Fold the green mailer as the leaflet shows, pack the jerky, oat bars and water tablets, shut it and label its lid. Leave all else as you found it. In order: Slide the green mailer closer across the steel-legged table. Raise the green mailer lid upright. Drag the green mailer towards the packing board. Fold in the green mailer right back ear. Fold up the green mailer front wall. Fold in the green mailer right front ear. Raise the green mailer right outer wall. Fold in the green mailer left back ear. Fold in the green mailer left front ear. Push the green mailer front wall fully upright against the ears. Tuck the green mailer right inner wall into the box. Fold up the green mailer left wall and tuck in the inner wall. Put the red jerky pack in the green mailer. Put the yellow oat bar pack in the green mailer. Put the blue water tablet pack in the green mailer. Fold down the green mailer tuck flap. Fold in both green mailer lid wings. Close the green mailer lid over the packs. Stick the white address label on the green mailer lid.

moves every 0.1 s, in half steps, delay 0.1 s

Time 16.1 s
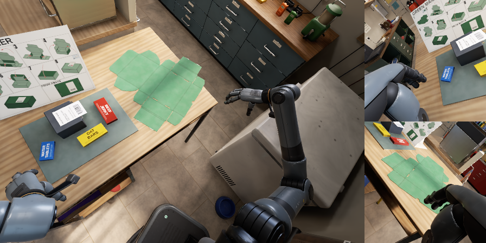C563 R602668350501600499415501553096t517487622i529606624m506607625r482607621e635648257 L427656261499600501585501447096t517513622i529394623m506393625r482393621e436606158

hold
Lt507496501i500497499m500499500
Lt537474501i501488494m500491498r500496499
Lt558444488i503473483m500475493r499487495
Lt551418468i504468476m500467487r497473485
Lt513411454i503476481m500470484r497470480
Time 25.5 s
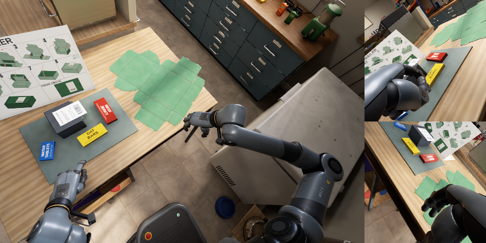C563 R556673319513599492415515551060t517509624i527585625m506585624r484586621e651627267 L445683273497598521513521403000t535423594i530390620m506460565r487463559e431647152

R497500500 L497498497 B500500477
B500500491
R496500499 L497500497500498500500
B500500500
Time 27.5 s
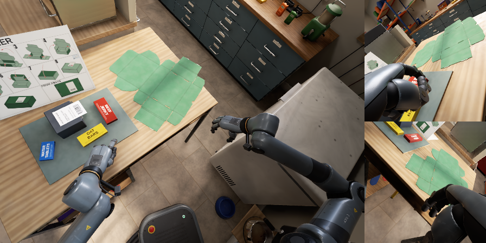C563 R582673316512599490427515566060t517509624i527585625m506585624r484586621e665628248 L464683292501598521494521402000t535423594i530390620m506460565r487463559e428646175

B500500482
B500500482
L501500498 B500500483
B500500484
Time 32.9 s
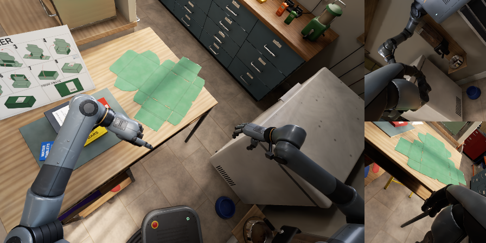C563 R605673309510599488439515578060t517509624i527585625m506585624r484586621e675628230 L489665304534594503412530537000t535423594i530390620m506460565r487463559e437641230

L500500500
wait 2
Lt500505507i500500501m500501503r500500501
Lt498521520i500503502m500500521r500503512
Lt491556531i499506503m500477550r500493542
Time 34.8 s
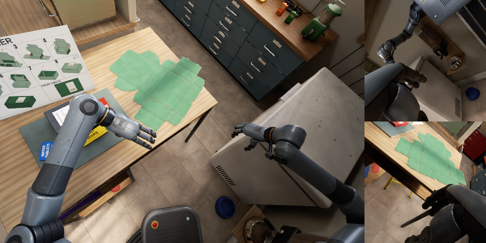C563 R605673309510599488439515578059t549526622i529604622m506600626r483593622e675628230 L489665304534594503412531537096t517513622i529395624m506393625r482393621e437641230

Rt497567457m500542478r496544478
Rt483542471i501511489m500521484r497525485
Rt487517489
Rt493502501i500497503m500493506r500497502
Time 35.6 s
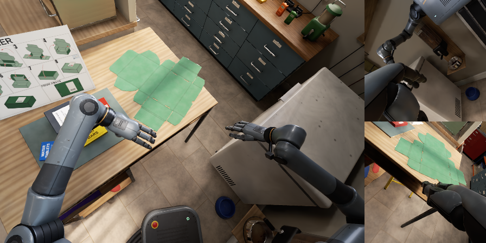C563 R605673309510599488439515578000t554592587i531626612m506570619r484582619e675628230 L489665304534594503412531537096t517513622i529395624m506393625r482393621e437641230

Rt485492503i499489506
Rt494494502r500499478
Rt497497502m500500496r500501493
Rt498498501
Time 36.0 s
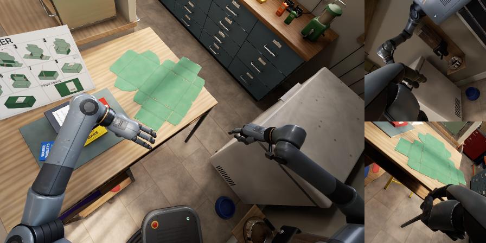C563 R605673309510599488439515578000t537579594i530610621m506540566r487537561e675628230 L489665304534594503412531537096t517513622i529395624m506393625r482393621e437641230

Rt499499501
Rt499500499
B502500500
B511500500
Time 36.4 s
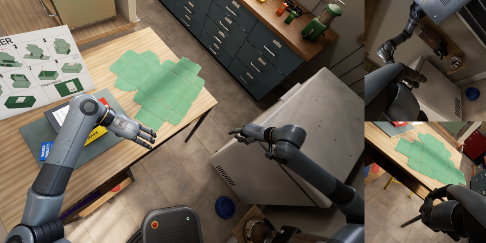C563 R605673309510599488439515578000t535578595i530610621m506540565r487537559e675628230 L489665304534594503412531537096t517513622i529395624m506393625r482393621e437641230

B526500500
B541500501
B551500501
B554500501
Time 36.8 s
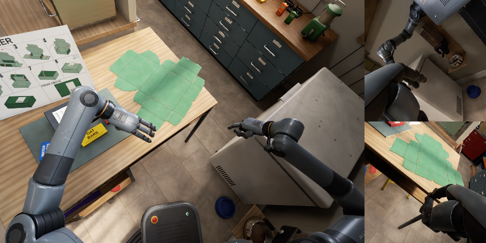C563 R603673318510599489439515578000t535578594i530610621m506540565r487537559e674628240 L488664313534594503412530537096t517513622i529395624m506393625r482393621e436641240

B550500501
B541500501
B527500500
B511500501
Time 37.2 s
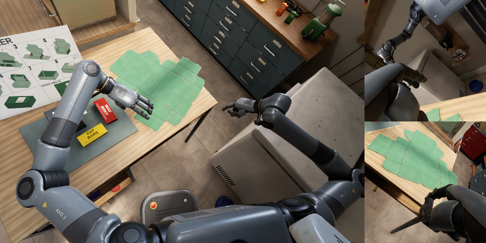C563 R600674343510599488439516577000t535578594i530610621m506540565r487537559e671628264 L484665337534594502412531536096t517513622i529395624m506393625r482393621e433641264

B502500508
B501500522
L498498496 B503500538
R495502506 L495504503 B505500553
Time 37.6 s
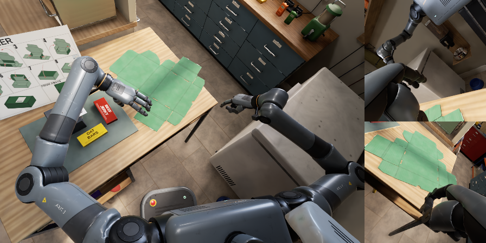C563 R595673346510599489436515575000t535578594i530610621m506540565r487537559e667628272 L480664335534594504411530533096t517513622i529395624m506393625r482393621e430641258

L493504505 B506500562
L496500499 B507500568
R498498496 B507501571
B506501571
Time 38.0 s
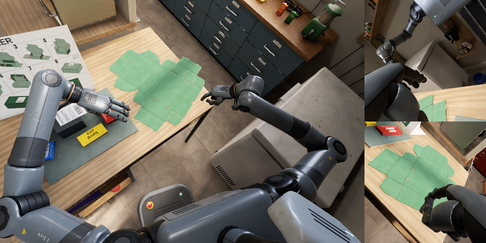C563 R568673356512599490423516562000t535578594i530610621m506540565r487537559e652628298 L456665323532594510406531515096t517513622i529395624m506393625r482393621e423641236

B506501567
B506501558
B505500547
R503500500 B503500533
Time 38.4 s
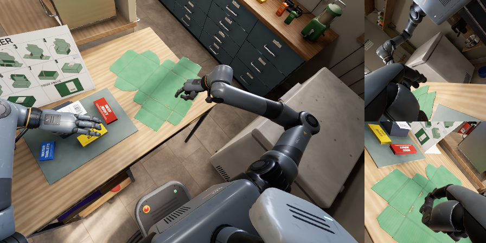C563 R539673359514599493412516545000t535578594i530610621m506540565r487537559e635628318 L436665305530594517405531497096t517513622i529395624m506393625r482393621e421641214

L504498501 B502500518
R506498500
L503500503
hold
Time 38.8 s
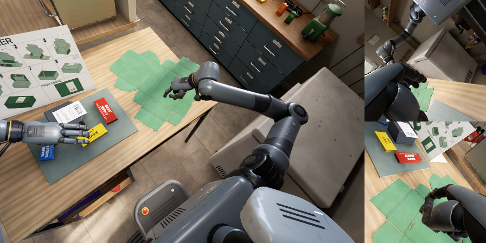C563 R532673359514599494410516541000t535578594i530610621m506540565r487537559e631628321 L432665300529594518405531492096t517513622i529395624m506393625r482393621e421641211

hold
hold
hold
hold
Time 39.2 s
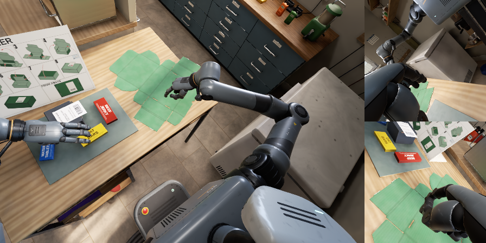C563 R532673359514599494410515541000t535578594i530610621m506540565r487537559e632628320 L432665300529594518405531492096t517513622i529395624m506393625r482393621e421641211

hold
hold
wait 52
R504504514502506501500 L506504508497492500500t500487502i499506501m500505500r501506500
R506510532505512504500 L515510519493480502500t500482502i499511501m500511500r501512500
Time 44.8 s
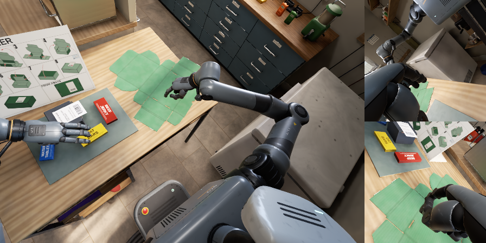C563 R532673359514599494410515542000t535578594i530610621m506540565r487537559e632628320 L432665300529594518405531492096t517512622i529395624m506393625r482393621e421641211

R511520557508520507500 L528518532488466505500t500483502i499511501m500512500r501512500
R515526577509526508500 L538522544483454507500t500489500i499508499m500512500r501512500
R517532590511530509500 L546526551482446508500i499507499m500512500r501511500
R517536597512534511500 L551530555481440507500t500495500i500499500m500501500r500505500
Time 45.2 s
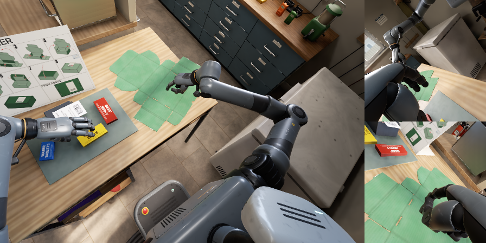C563 R535678373509600497418509556000t535578594i530610621m506540565r487537559e631632320 L439669308520597515411524462069t517493624i528409625m506408625r483409621e421642209

R515536598512534511500 L554532557479440509500t501483499i500507500m500504500r500504500
R512536598512534511500 L557532560481440510500t500499500i500504500m500503500r500502500
R511538603512534511500 L561534567482440508500t500503500i500502500
R513540604512532511500 L564536569481442507500t500505500i500499500m500501500
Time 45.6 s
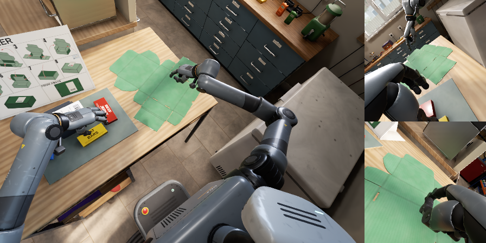C563 R538686395501600504435497576000t535578594i530610621m506540565r487537559e626642322 L450677321509599505436510423054t517485623i527415625m506413625r484414621e421642215

R511540603512530508500 L567538572482442508500t500504500i500501500m500501500
R510544601512530508500 L569544576484442510500
R510546601511528509500 L571558583482444508500
R510550601509526508500 L573570590482444508500
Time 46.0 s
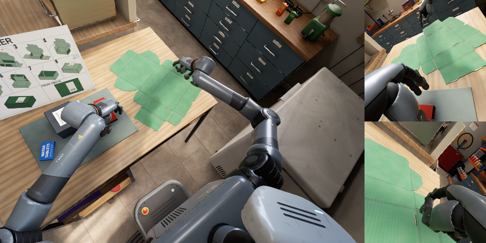C563 R540695418497599512454488588000t535578594i530610621m506540565r487537559e614651326 L464686337503600493475494403059t517490624i527415625m506415625r484414621e429647235

R508552594510522506500 L570570587484448510500t500501500
R506550587510520506500 L563564576485454508500
R506536563507516504500 L541542547492470506500
R501520538506510502500 L518520521497486503500
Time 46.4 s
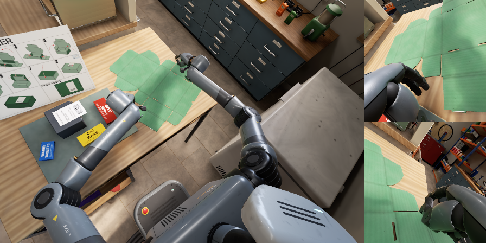C563 R542705436494598518468482593000t535578594i530610621m506540565r487537559e601655329 L477699352503598482508482402060t517491624i527415625m506415625r484415621e442650252

R500506516 L503506505
hold
hold
hold
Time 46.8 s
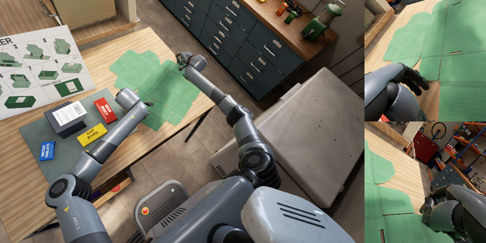C563 R542708441494598520472479594000t535578594i530610621m506540565r487537559e595656330 L479702355503598481514481403060t517491624i527415625m506415625r484415621e447651256

hold
hold
R501516498 L501516498
R503534497 L503532497
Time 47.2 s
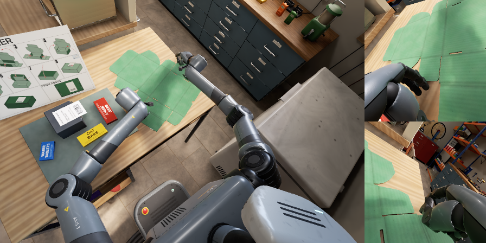C563 R542708441494598521472479594000t535578594i530610621m506540565r487537559e594656330 L479702355503598482514481403060t517491624i527415625m506415625r484415621e447651256

R507538495 L507534495
R511530494 L511528494
R516516490 L518518489
R520508489i500501499 L524520484497500500500i500499500e501504498
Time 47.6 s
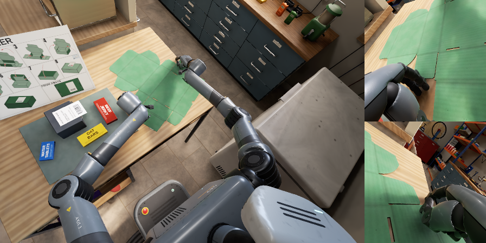C563 R544715440494598521472479594000t535578594i530611620m506540565r487537559e595659328 L480707355503599483515483403059t517491624i527415625m506415625r484415621e448654255

R515506495 L519518487
R507506501i500499500 L512518492
Ri500497501 L505518497i500501500
R502504501i500496501
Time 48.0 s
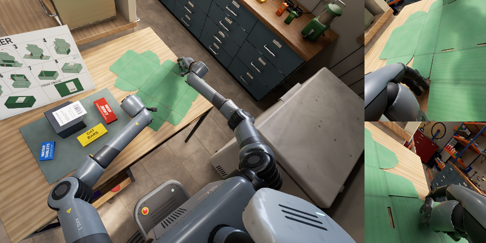C563 R547715439494598521472478594000t535578594i530613619m506540565r487537559e597659327 L483707353502599484516484403060t517491624i527415625m506415625r484415621e447654255

Ri500496502 Li500501500m500499500
R503502500 L505512494
Ri500496502 L507508492
R503502500i500495502 L507506492m500499500
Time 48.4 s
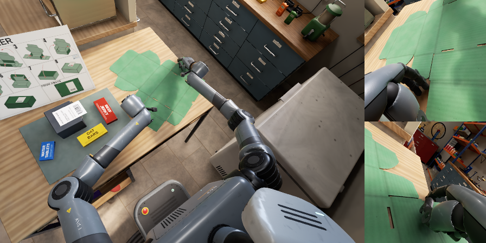C563 R547715438494598521472478594000t535578594i530612620m506540565r487537559e598659327 L484707353502599484516484403060t517491624i527414624m506415624r484415621e447654255

hold
L503508497
Ri500495501
Li500502501 B499500500
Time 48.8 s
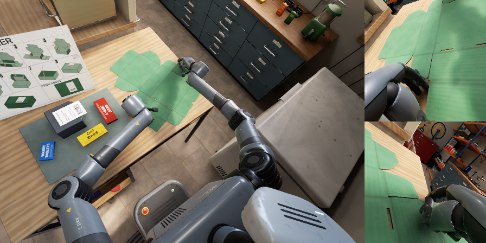C563 R547715438494598521472478594000t535578594i530610621m506540565r487537559e598659327 L484707353502599483515483403060t517491624i527414624m506414624r484415621e447654255

B490500500
B475500500
Li500503500 B461500500
Li499505500m500501500 B454500499
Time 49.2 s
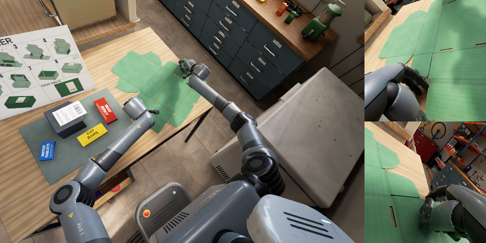C563 R552715431494598521472478594000t535578594i530612619m506540565r487537559e604659319 L489707346503599484515483403062t517491624i527412625m506414624r484415621e453653246

Li499506500 B455500499
Ri499494503 Li500505500 B464500499
Ri499495502 B480500500
Ri500497502 L495508506
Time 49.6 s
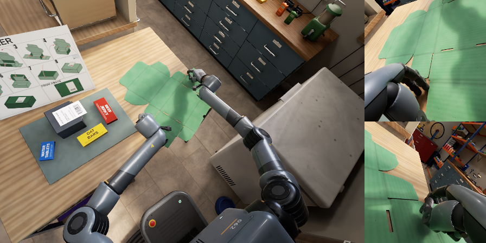C563 R563714417494598521473478594000t535578594i529607622m506540565r487537559e613659306 L499707331502598483515483403059t517491624i527417625m506415624r484415621e462654234

Ri500499501
hold
Ri500498500 Li500497500m500498501
Ri500499500 Li500496500
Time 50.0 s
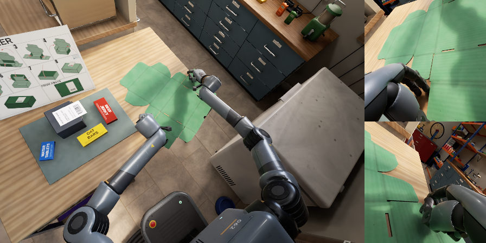C563 R562715417494598521473478594000t535578594i529608622m506540565r487537559e613659306 L499707332502598482514482403057t517491624i527420625m506416624r484415621e462654234

Li500495500m500498501
Ri501500500
Li500495500m500497501
hold
Ri500501500 Li500496501
R505504497500500500500 L500502500500500500500i500496501
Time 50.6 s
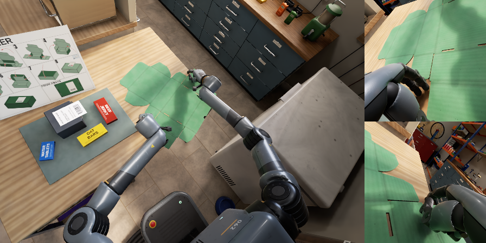C563 R562715417494598521473478594000t535578594i529609621m506540565r487537559e613659306 L499707332502598482514482403059t517491624i527416624m506416624r484415621e462654234

R519504487 L501506498i500496500
R534504476 Lm500498500
R547504467i500499500
R561504460i500499500 L503506500
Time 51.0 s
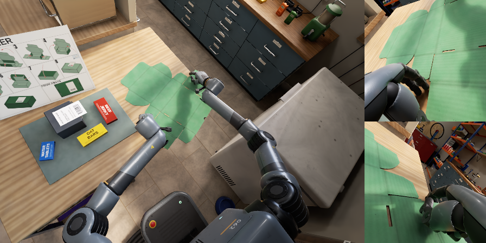C563 R568715413494597522473478593000t535578594i530612620m506540565r487537559e622660302 L499707332502599483515483403061t517491624i527414625m506414625r484415621e461654234

R568504453
R567502447i500497501
R564502445
R556502448i500496501
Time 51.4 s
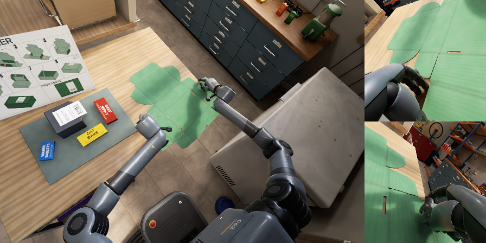C563 R583715401494597522473478594000t535578594i530611620m506540565r487537559e639659292 L499707332502599483515483403061t517491624i527414625m506414625r484415621e462654234

R546502453e553480464 L501506498i500499500
R533502462e541482472 Lm500499500
R523502470e528488477
R514500481i500499500
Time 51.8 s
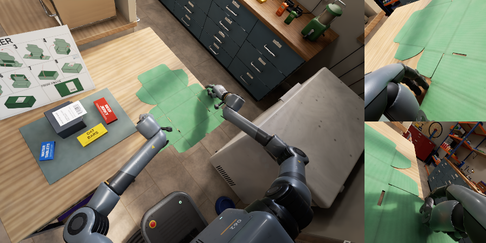C563 R591715392494598521473478594000t535578594i529608621m506540565r487537559e648656285 L499707332502599483515483403061t517491624i527414625m506414624r484415621e462654234

R507500492 Li500501500
R500492500 L499494502m500500501
R496476505i500501500 L493476508
R495464485500498500500i500502500 L489460512500496494500m500501500
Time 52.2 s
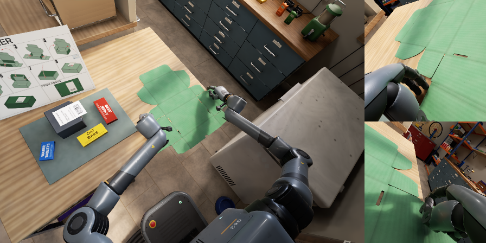C563 R591713392494598521473478594000t535578594i529608621m506540565r487537559e649654285 L499705332502598483515482403061t517491624i527414625m506414625r484415621e461653234

R492462445500494500500 L491456511500488482500i500501500
R489466406501490498500i500501500 L493456508502478470500
R486472379501488498500 L495456509501468459500
R486482376500488500500 L494458513502464452500
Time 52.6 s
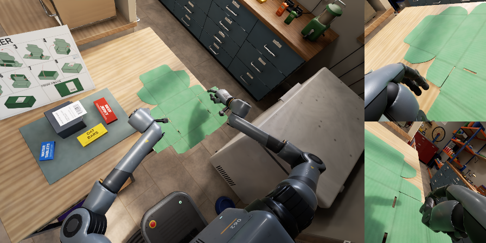C563 R589706373493597521467477592000t535578594i530610621m506540565r487537559e659648274 L498695335526596486526479406060t517491624i527415625m506415625r484415621e460653233

R485492389499488502500 L492462515504462450500
R486504395500488500500 L488466516505462449500
R485514389502486501500e521498421 L486468517505464449500
R485518381502486501500 L479472518503464447500
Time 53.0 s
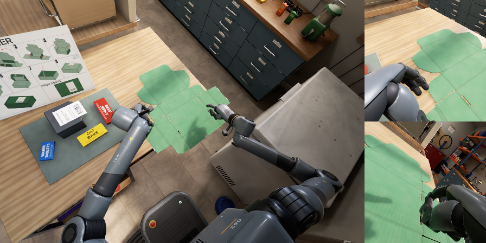C563 R586706349490597521458477588000t535578594i530610621m506540565r487537559e665647257 L497687339563578501541468415060t517491624i527415625m506415625r484415621e460658228

R483520382500486500500 L473478522504464450500
R486520406500488500500 L472486532504464450500e509522489
R492514445 L473492543504464450500
R495508475499496502500 L475494553504464450500
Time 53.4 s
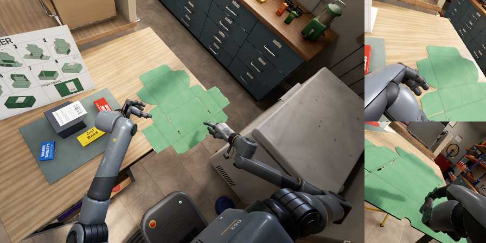C563 R583709329488597521451476584000t535578594i530610621m506540565r487537559e666648241 L492682347584548524548453426060t517491624i527415625m506415625r484415621e462663226

L481496555502464452500
L487498542501474466500
L494500519502486486500
hold
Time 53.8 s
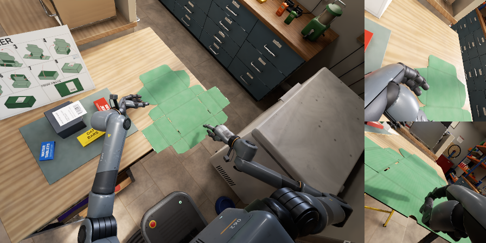C563 R583710328487597521451476583000t535578594i530610621m506540565r487537559e667648240 L489681356588525541547442434060t517491624i527415625m506415625r484415621e467665229

L501498498500500500500
hold
L500500500
R497510495 L499510504502492489500
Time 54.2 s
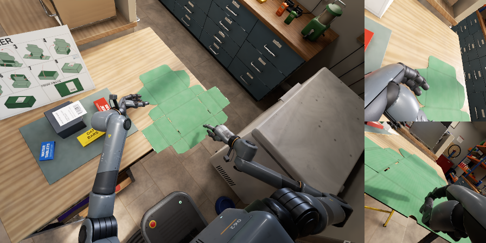C563 R583710328487597521451476584000t535578594i530610621m506540565r487537559e667648240 L489680356588525541547441434060t517491624i527415625m506415625r484415621e467665229

R490528484 L498526514502478467500
R488536484 L496534517503472457500e519522490
R494532495 L494528516503474463500e505510491
R497528500 L492520512500482476500e500504494
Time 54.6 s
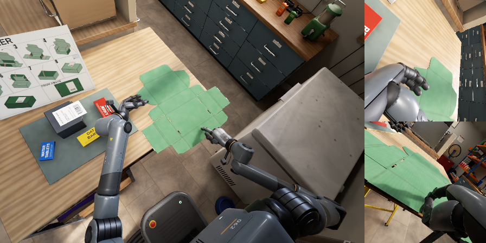C563 R581716325487597521451476583000t535578594i530610621m506540565r487537559e664653238 L488685360583502556541431441060t517491624i527415625m506415625r484415621e471669227

R497528503 L498508506499492489500
R496526505
R496522505 L500500500
R497514503
